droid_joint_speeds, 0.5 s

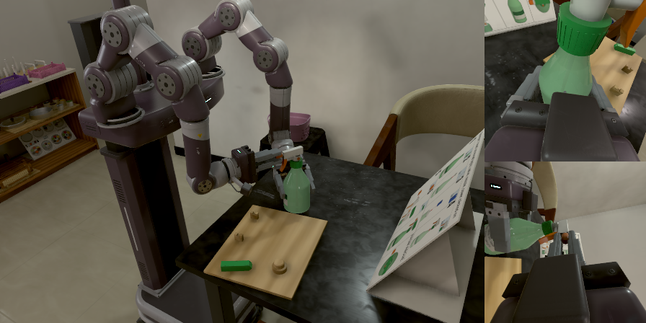R joints -5 38 81 65 -52 -93 -93, 416 19 948, 54 84 0, 1 0 100, 14. L joints 6 56 69 59 -52 -70 -3, 456 65 815, 63 -68 -38, -73 -68 0, 81. Torso joints 781. Base. Camera 909 -806 1488, -52 70 -49, 83 55 -10

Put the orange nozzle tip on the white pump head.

[-0.01, 0.01, -0.01, -0.01, 0.01, 0.01, 0.01, 1.00, -0.02, -0.01, 0.02, -0.01, 0.05, 0.00, -0.09, 0.24, 0.000, 0.000, 0.000, 0.000]
